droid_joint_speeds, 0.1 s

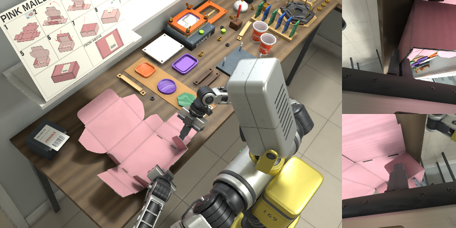R joints 38 42 -52 113 76 -73 142, 380 -67 63, 0 57 -82, -100 -2 -2, 0. L joints 28 63 -68 135 31 -40 160, 331 94 42, 42 -59 -70, 87 4 49, 3. Torso joints 368. Base. Camera -56 622 1303, 35 -48 -80, -74 -67 8

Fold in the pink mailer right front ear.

[0.19, -0.38, -0.38, -0.08, -0.24, 0.00, 0.33, 1.00, -0.02, -0.01, -0.01, -0.04, -0.02, 0.04, -0.01, 1.00, 0.012, 0.000, 0.000, 0.00]
